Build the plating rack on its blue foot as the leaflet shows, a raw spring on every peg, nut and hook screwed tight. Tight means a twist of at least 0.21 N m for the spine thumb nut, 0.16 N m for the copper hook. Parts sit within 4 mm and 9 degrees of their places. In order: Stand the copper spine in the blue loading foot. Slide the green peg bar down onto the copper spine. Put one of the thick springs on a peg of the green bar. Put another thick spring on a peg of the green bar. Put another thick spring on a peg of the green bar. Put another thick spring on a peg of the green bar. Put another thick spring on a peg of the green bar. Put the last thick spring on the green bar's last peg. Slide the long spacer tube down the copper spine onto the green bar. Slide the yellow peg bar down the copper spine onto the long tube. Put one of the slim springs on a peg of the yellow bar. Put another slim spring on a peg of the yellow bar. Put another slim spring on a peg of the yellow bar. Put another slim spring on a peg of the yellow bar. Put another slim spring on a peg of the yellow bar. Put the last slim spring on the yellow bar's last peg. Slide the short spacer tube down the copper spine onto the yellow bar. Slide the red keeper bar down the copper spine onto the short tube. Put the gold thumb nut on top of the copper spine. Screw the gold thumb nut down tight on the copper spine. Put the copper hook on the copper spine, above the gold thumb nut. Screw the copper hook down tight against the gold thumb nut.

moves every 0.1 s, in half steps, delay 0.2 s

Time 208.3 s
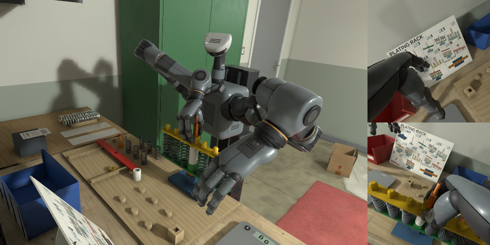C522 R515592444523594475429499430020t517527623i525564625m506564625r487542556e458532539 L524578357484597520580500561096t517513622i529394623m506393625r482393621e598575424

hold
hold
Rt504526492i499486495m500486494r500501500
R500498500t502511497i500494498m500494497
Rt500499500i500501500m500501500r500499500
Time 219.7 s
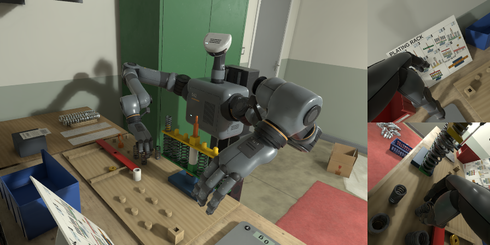C522 R465630479500600500561500421028t517522624i525566625m506568625r487540567e431564582 L524578357484597520580500561096t517513622i529394623m506393625r482393621e598575424

Rt500500499i500497499m500494500
Rt501505499i500495499m500498499
Rt501512498i499493498m500497498r500501498
Rt502517496i499492497m500495497r500500497
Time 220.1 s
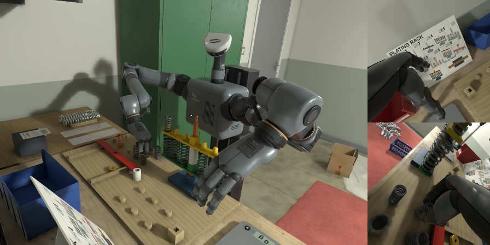C522 R465630478500600500561500421020t516524624i525560625m506562626r487540567e431564582 L524578357484597520580500561096t517513622i529394623m506393625r482393621e598575424

R500498500t501513497m500496498
R500488500m500495498r500500497
R500474500500502500500t501512497r500500497
R501454497t502513497r500500497
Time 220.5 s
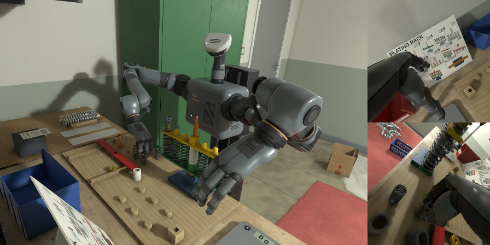C522 R465630479500600500561500421018t516526624i525560625m506562625r487540564e431564582 L524578357484597520580500561096t517513622i529394623m506393625r482393621e598575424

R506436493500504500500r500500497e506470500
R518424480500510500500t502514497e508462488
R529418465500516500500m500494497r500501497e509460475
R534418456500520500500t502514496e510460466
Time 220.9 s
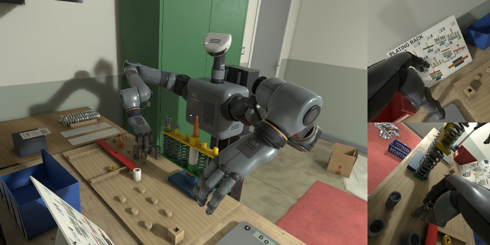C522 R466621478500600500560500420018t516526624i525559625m506562625r487540560e432560583 L524578357484597520580500561096t517513622i529394623m506393625r482393621e598575424

R532418457500520500500e514456464
R533416459499520498500t502515496i499492497r500501499
R534418460499520498500
R534418460500520500500
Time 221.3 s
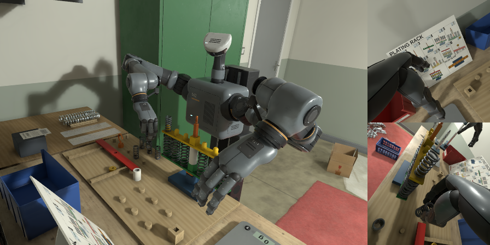C522 R472603469499600500548500412018t516526623i525560625m506562624r487541558e434551576 L524578357484597520580500561096t517513622i529394623m506393625r482393621e598575424

R535418458498520501500e527454461
R541420464497522499500e531450464
R552426474499522498500e533452469
R568446496500522500500e534452482
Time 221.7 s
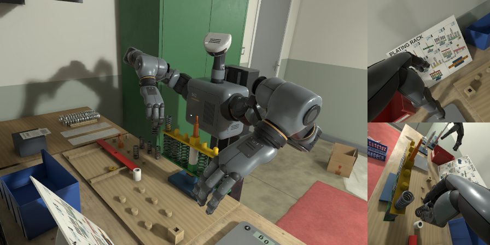C522 R480585460500600500534500406018t516526623i525560625m506562624r487542557e439542568 L524578357484597520580500561096t517513622i529394623m506393625r482393621e598575424

R578474516500522500500e531458496
R560502519498516501500e520472501
R536520515500508500500t503516496i499491497m500493497r500501499e509488501
R516518508
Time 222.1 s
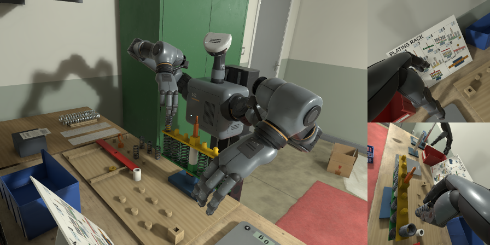C522 R494573459501600500517500401018t516526623i525560625m506562624r487542557e446532563 L524578357484597520580500561096t517513622i529394623m506393625r482393621e598575424

hold
R499500498499500498500
hold
R501500502
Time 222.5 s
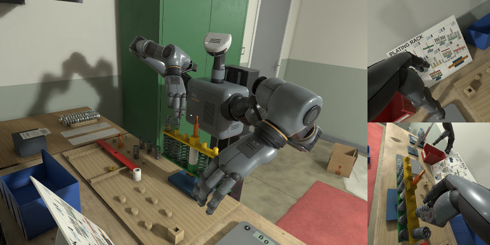C522 R499576461500600500513500401018t517526623i525560625m506561624r486543556e447530563 L524578357484597520580500561096t517513622i529394623m506393625r482393621e598575424

R500510500
R502520499
R502526499
R502528499502500499500
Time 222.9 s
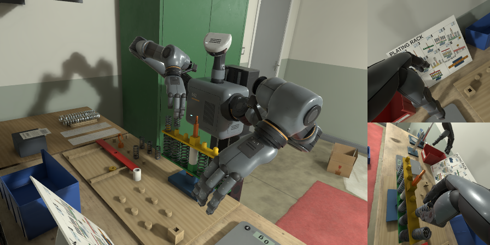C522 R499577461501600499513499401018t517526623i525560625m506561624r486543556e447530563 L524578357484597520580500561096t517513622i529394623m506393625r482393621e598575424

R500530500
R500530500
R500520500
hold
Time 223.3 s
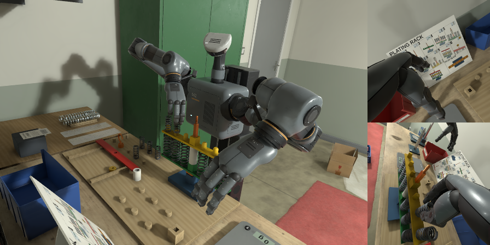C522 R499583460502600500513500401018t517526623i525560625m506561624r486543556e446532562 L524578357484597520580500561096t517513622i529394623m506393625r482393621e598575424

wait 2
Rt501508498i500495499m500497499
R498498501t500501500i500499500m500499500
Rt500499500i500501500m500501500
R500500500t500499500i500502500m500502500
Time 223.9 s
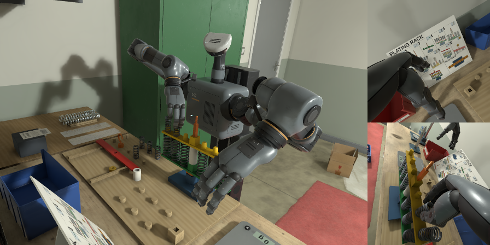C522 R499586460501600500513500401018t517526623i525560625m506561624r486543556e446533562 L524578357484597520580500561096t517513622i529394623m506393625r482393621e598575424

Rt500498500i500502500m500502500
R500494500t500498500i500503500m500503500
R501470502t500492500i501512500m500509500r500499504
R496448506500498500500t500488500i502517500m500515500r500497506e508484514
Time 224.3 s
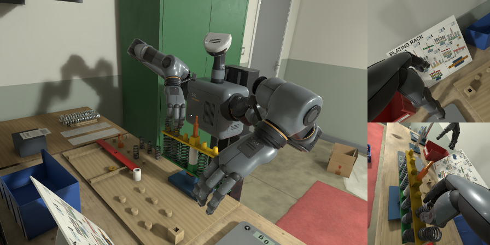C522 R499586460502600500513500401023t517524624i525562625m506564625r486543556e446533562 L524578357484597520580500561096t517513622i529394623m506393625r482393621e598575424

R476450525500490500500t500491500r500498507
R453462543501484497500t500496500r500499506
R433482559504478494500i500502499r500500504
R425496565504474494500t500501500r500500503
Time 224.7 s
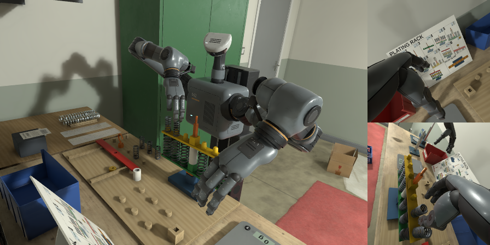C522 R498578461501600500515500401043t517515624i526575625m506575625r487541561e446532566 L524578357484597520580500561096t517513622i529394623m506393625r482393621e598575424

R425508565504472494500e477542570
R431518563504472494500e483540563
R440538555506470493500e484544545
R450560542506468493500e483546526
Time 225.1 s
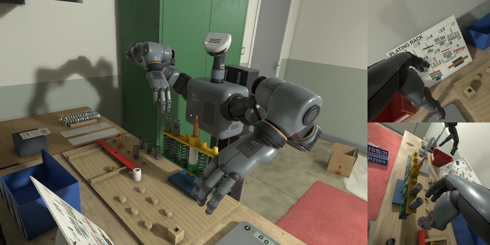C522 R482575476505600502534500406049t517514624i526579624m506579625r487540566e439540581 L524578357484597520580500561096t517513622i529394623m506393625r482393621e598575424

R467580524506468493500e482544509
R486594512506470493500e483542490
R503598507505472496500e482542483
R514596507503474497500e485538480
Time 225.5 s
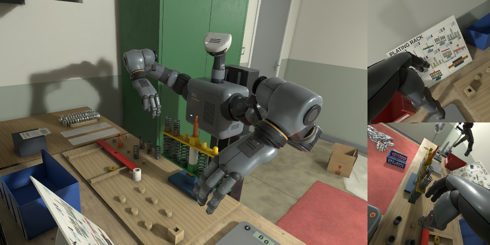C522 R471587485509599507555501416049t517514624i527579624m506579625r487540566e436550588 L524577357484597520580500561096t517513622i529394623m506393625r482393621e598575424

R524594512504474494500
R530588516504476494500
R528576517503478497500
R526560515501482497500
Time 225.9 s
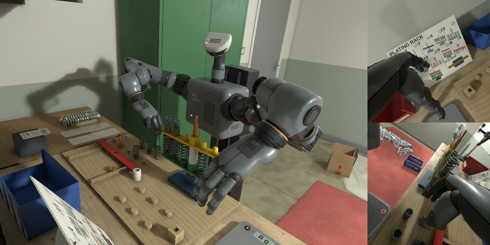C522 R474609487511599513571501430049t517514624i527579624m506579625r487540566e432559584 L524578357484597520580500561096t517513622i529394623m506393625r482393621e598575424

R517534510
R508510503
R500500500500500500500
hold
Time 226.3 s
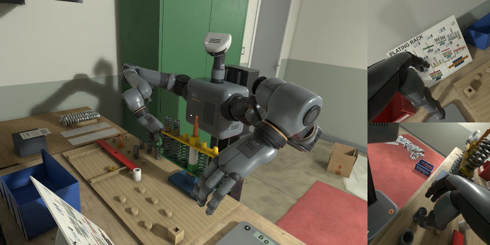C522 R479622491512598515580500440049t517514624i527579624m506579625r487540566e431566582 L524578357484597520580500561096t517513622i529394623m506393625r482393621e598575424

hold
R500516500t500503500i500497500m500497500
R499534503502500499500t500505500i500495500m500495500e498508496
R499540503t500505500m500495500e498508496
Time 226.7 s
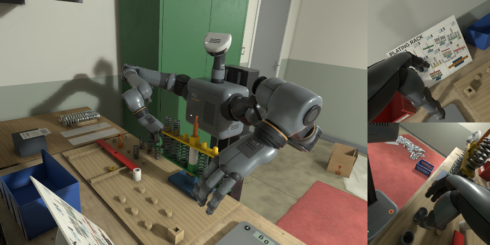C522 R479622491512598515580500440049t517514624i527579624m506579625r487540566e431566581 L524578357484597520580500561096t517513622i529394623m506393625r482393621e598575424

R498536501t500505500i500496500m500495500
R499522503t500504500i500496500m500495500
Rt500504500i500496500m500495500
Rt500504500i500496500m500495500
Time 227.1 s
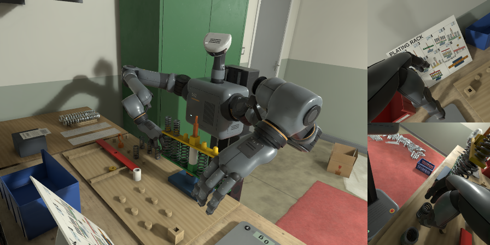C522 R479630491512598516580500440039t517519624i526574624m506574625r487540566e430568580 L524578357484597520580500561096t517513622i529394623m506393625r482393621e598575424

Rt500505500i500496500m500495500
Rt500505500i500496500m500495500
Rt500505500i500496500m500495500
Rt500505500i500496500m500495500
